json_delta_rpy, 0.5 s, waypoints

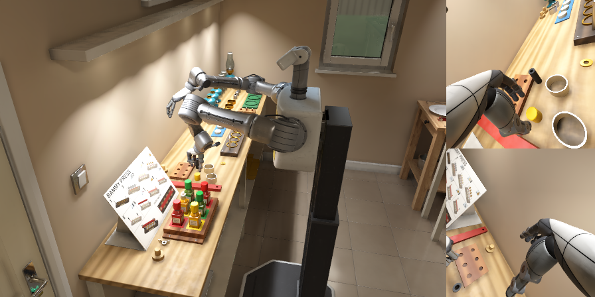R 683 -334 1163, 0 0 -100, 88 48 0, 104, tips 9 -10 133, 25 112 135, 6 113 135, -11 113 131. L 555 -186 925, -1 0 -100, -74 67 1, 53, tips 13 -16 134, 26 -85 136, 6 -85 135, -11 -43 71. Base. Camera 61 1365 1915, 19 -86 -48, -98 -22 0

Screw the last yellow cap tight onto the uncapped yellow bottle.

{"right": {"position": {"x": -0.7, "y": -1.0, "z": 0.2}, "ring": {"ring_x": -0.1, "ring_y": 0.0, "ring_z": 0.0}}, "left": {"position": {"x": 0.0, "y": -2.4, "z": -14.0}, "rotation": {"roll": -0.3, "pitch": -0.5, "yaw": -0.1}, "grip": 0.52, "thumb": {"thumb_x": -0.4, "thumb_y": 0.7, "thumb_z": 0.5}, "index": {"index_x": 0.0, "index_y": -0.1, "index_z": 0.0}, "ring": {"ring_x": 0.0, "ring_y": -0.3, "ring_z": -0.7}}, "base": {"forward": 0.0, "left": -0.2, "turn_left": 0.0}}
